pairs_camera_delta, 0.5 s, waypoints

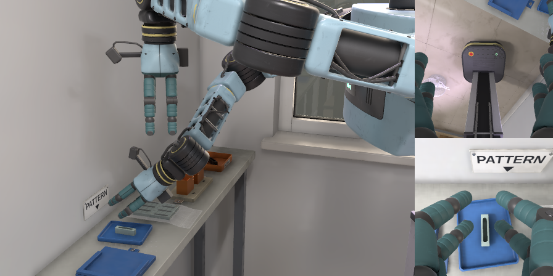R -200 156 1276, -73 54 43, 32 -29 90, 24, tips 19 -20 131, 19 20 131, -19 20 131, -19 -20 131. L -82 -37 967, 0 95 30, -8 -30 95, 112, tips 19 66 131, 19 -66 131, -19 -66 131, -19 66 131. Base. Camera 618, 1 -95 -30

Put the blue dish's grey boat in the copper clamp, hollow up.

R: position x=+1 y=+40 z=+12 rotation rx=+0.0 ry=-1.3 rz=+0.0 grip=+1 thumb thumb_x=+0 thumb_y=+0 thumb_z=-1 index index_x=+0 index_y=-1 index_z=-1 middle middle_x=+0 middle_y=+0 middle_z=+0 ring ring_x=+0 ring_y=+0 ring_z=+0 | L: position x=+0 y=+0 z=+0 | base forward=+0 left=+0 turn_left=+0.0
